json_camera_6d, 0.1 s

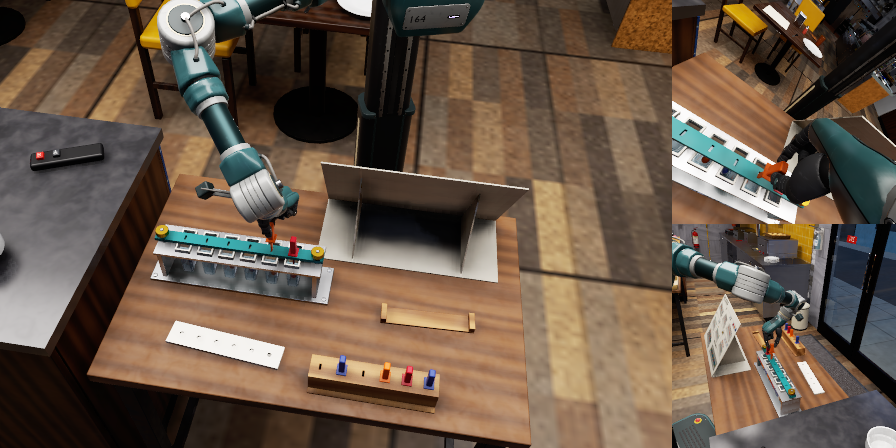R -132 5 1207, -3 67 74, 18 -73 66, 4, tips 15 32 124, 16 58 125, 7 45 62, -10 43 56, -22 42 51. Base. Camera 1099, 4 -66 -75
{"arm": {"position": [-0.132, 0.005, 1.207], "rotation": [-0.983, -0.155, 0.099, 0.182, -0.729, 0.660], "gripper": 0.004, "thumb": [0.015, 0.032, 0.124], "index": [0.016, 0.058, 0.125], "middle": [0.007, 0.045, 0.062], "ring": [-0.010, 0.043, 0.056], "little": [-0.022, 0.042, 0.051]}, "base": [0.000, 0.000, 0.000]}

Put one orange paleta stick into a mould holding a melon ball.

{"arm": {"position": [-0.132, 0.006, 1.208], "rotation": [-0.983, -0.156, 0.099, 0.182, -0.729, 0.660], "gripper": 0.000, "thumb": [0.017, 0.043, 0.121], "index": [0.018, 0.049, 0.122], "middle": [0.007, 0.045, 0.062], "ring": [-0.010, 0.043, 0.056], "little": [-0.021, 0.042, 0.050]}, "base": [0.000, 0.000, 0.000]}
